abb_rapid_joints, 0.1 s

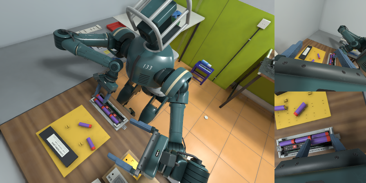R joints 100 23 -93 140 -110 97 116, 326 -56 60, 50 0 -86, 2 -100 1, 64. L joints 50 35 13 99 -72 96 -24, 453 252 306, 28 -95 -16, -96 -29 2, 110. Torso joints 251. Base. Camera 567 331 715, -52 -34 -78, -70 70 16
T_ROB_R: MoveAbsJ [100.0,23.0,-92.7,140.4,-110.1,97.4,115.5], vmax, fine, tool0;
T_ROB_R: g_MoveTo 63.8;
T_ROB_L: MoveAbsJ [50.4,35.5,12.5,99.3,-71.9,96.0,-24.3], vmax, fine, tool0;
T_ROB_L: g_MoveTo 110.0;
Set_torso [250.8];
Set_base [0.0,0.0,0.0];

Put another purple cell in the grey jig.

T_ROB_R: MoveAbsJ [99.9,22.4,-92.4,140.6,-109.6,97.8,116.2], vmax, fine, tool0;
T_ROB_R: g_MoveTo 52.7;
Set_base [0.0,-0.1,0.0];
